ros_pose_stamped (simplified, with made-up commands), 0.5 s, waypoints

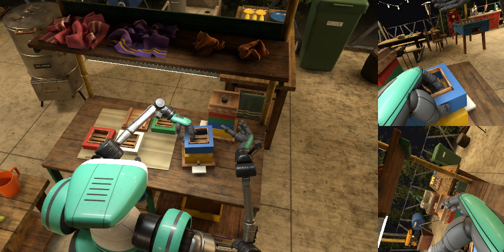R 524 -294 397, 63 77 10, 75 -56 -36, 96, tips 15 -12 123, 21 106 124, 4 106 125, -13 107 122, -28 104 102. L 584 -76 162, -39 -34 -86, -25 93 -25, 19, tips 15 -28 124, 21 -64 126, 4 -60 126, -13 -55 121, -27 -60 110. Base. Camera -303 -376 1264, 65 21 -73, 31 -95 0
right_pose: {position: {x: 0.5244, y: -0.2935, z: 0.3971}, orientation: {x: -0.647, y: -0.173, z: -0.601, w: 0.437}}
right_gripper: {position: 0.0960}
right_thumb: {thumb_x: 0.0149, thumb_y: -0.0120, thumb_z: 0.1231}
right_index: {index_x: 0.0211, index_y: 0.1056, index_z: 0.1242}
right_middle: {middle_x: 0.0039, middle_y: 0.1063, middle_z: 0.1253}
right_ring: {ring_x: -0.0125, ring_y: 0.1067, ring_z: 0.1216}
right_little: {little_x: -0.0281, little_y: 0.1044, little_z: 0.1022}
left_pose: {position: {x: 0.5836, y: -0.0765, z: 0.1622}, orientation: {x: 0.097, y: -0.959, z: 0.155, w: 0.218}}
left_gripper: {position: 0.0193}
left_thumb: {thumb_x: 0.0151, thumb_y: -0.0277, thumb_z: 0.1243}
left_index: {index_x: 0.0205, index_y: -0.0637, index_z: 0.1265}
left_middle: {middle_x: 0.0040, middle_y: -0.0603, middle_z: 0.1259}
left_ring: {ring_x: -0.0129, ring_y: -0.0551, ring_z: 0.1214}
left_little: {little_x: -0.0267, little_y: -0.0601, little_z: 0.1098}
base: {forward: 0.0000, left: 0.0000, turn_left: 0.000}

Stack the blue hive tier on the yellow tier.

right_pose: {position: {x: 0.5240, y: -0.2934, z: 0.3973}, orientation: {x: -0.647, y: -0.173, z: -0.601, w: 0.436}}
left_pose: {position: {x: 0.5848, y: -0.0752, z: 0.1418}, orientation: {x: 0.115, y: -0.958, z: 0.136, w: 0.223}}
left_gripper: {position: 0.0044}
left_thumb: {thumb_x: 0.0151, thumb_y: -0.0559, thumb_z: 0.1142}
left_index: {index_x: 0.0199, index_y: -0.0431, index_z: 0.1192}
left_middle: {middle_x: 0.0041, middle_y: -0.0525, middle_z: 0.1222}
left_ring: {ring_x: -0.0125, ring_y: -0.0527, ring_z: 0.1204}
left_little: {little_x: -0.0271, little_y: -0.0599, little_z: 0.1098}
base: {forward: 0.0001, left: 0.0002, turn_left: 0.000}
